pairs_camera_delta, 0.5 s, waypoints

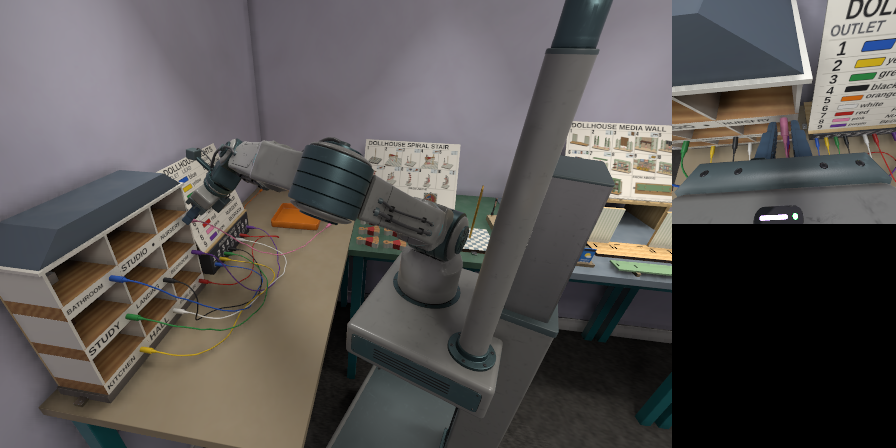R -369 -19 796, -69 57 44, 16 -48 86, 19. Base. Camera 1426, 2 -87 -49

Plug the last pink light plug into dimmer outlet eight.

position x=+39 y=-12 z=-6 rotation rx=-1.4 ry=+2.2 rz=+1.5 grip=+5 | base forward=+0 left=+0 turn_left=+0.0
